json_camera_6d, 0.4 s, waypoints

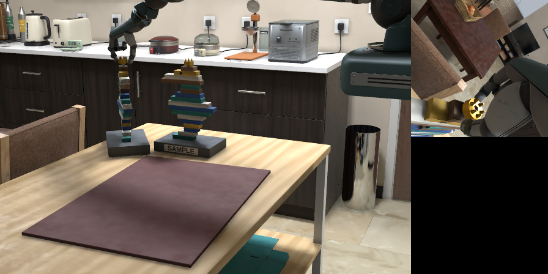R -261 -247 1728, -2 88 47, -95 -17 27, 19, tips 15 23 124, 15 70 125, 7 43 67. Base. Camera 526, -1 -96 -27
{"arm": {"position": [-0.261, -0.247, 1.728], "rotation": [-0.319, 0.438, -0.840, -0.947, -0.169, 0.272], "gripper": 0.019, "thumb": [0.015, 0.023, 0.124], "index": [0.015, 0.070, 0.125], "middle": [0.007, 0.043, 0.067]}, "base": [0.000, 0.000, 0.000]}

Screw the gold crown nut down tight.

{"arm": {"position": [-0.260, -0.244, 1.725], "rotation": [0.084, 0.850, -0.520, -0.978, -0.029, -0.205], "gripper": 0.020, "thumb": [0.015, 0.022, 0.124], "index": [0.015, 0.072, 0.125], "middle": [0.007, 0.043, 0.074]}, "base": [0.000, 0.000, 0.000]}
